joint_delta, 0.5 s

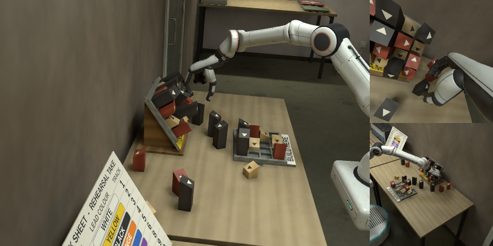R joints 46 45 64 11 45 -49, 667 -516 140, 0 1 -100, 93 -37 -1, 65, tips 21 23 177, 34 110 178, 9 110 177, -14 57 94, -30 55 84. Torso joints 508. Base. Camera 698 1163 814, 1 -90 -44, -100 -4 6

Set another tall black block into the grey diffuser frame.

R500502517516473499493t500505500i500496501m500496501r500500500l500500500 B500500500
